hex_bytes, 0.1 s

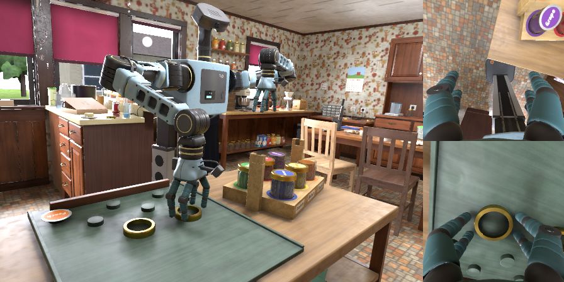R -43 306 673, 0 100 1, -49 0 -87, 72, tips 19 -44 131, 19 44 131, -19 44 131, -19 -44 132. L 237 81 1221, 0 100 0, -58 0 -81, 112, tips 19 66 131, 19 -66 131, -19 -66 131, -19 66 131. Base. Camera 340, 1 19 98, 100 -5 0

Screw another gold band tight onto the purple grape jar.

7F6803817800800800590800800800800800800800800800800800800800800800800800800000800800800800800800800800800800800800800800800
